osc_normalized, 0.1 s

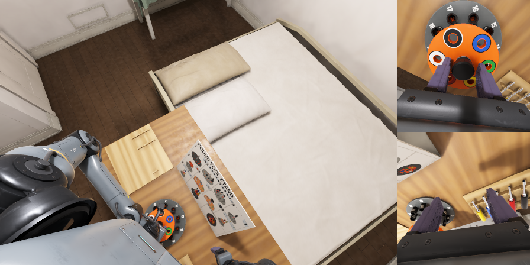R 63 -173 171, -20 15 -97, -60 -80 0, 80. L 6 109 142, 0 0 -100, 9 -100 0, 47. Base. Camera 204 34 1013, 29 22 -93, 61 -79 0

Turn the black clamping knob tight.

[0.000, 0.000, 0.000, 0.000, 0.000, 0.000, -0.70, 0.000, 0.000, 0.000, -0.002, 0.003, 0.345, 0.00, 0.000, 0.000, 0.000]
